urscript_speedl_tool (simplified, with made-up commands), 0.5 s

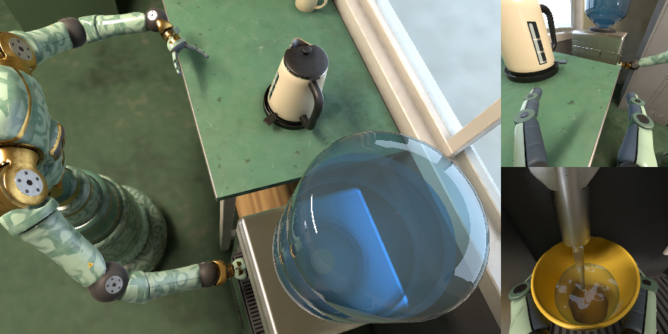R 126 1044 161, 95 25 19, 20 0 -98, 60, tips 0 -36 96, 0 34 97. L -98 853 696, 65 17 -74, -75 0 -66, 83, tips 0 50 96, 0 -49 97. Camera 1820, 7 91 40, 100 -8 0

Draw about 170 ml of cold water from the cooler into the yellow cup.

right: speedl(in_tool([-0.012, 0.004, -0.045, 0.00, 0.00, 0.00]), a=5)
right: rq_move(118)
right: set_thumb([0.000, 0.000, 0.000])
right: set_index([0.000, 0.000, 0.000])
left: speedl(in_tool([0.000, -0.001, 0.000, 0.00, 0.00, 0.00]), a=5)
left: rq_move(0)
left: set_thumb([0.000, 0.000, 0.000])
left: set_index([0.000, 0.000, 0.000])
